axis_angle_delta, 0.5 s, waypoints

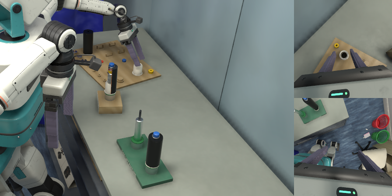R 300 -280 1152, 0 0 -100, 0 -100 0, 128. L 409 666 844, 45 -8 -89, -18 -98 0, 60. Base. Camera 557 -1138 1864, -4 83 -56, 99 12 10

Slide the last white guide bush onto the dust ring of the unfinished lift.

right position: 0.0 0.0 0.0
left position: -0.2 0.0 -4.4; rotation: -0.04 1.00 -0.02 0.1
base: 0.0 0.0 0.0
